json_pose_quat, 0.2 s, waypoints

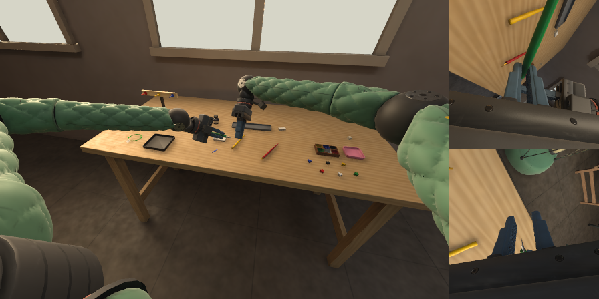R 730 250 141, -56 -7 -83, -83 5 56, 24. L 730 336 121, 64 -54 -55, 64 -3 77, 9. Camera 143 44 543, 72 33 -61, 42 -91 0
{"right": {"position": [0.730, 0.250, 0.141], "rotation": [0.233, 0.667, -0.684, -0.180], "gripper": 0.024}, "left": {"position": [0.730, 0.336, 0.121], "rotation": [0.463, 0.708, 0.523, 0.108], "gripper": 0.009}}

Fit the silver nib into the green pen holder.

{"right": {"position": [0.731, 0.211, 0.188], "rotation": [0.176, 0.679, -0.704, -0.115]}, "left": {"position": [0.744, 0.331, 0.119], "rotation": [0.452, 0.705, 0.538, 0.098], "gripper": 0.000}}
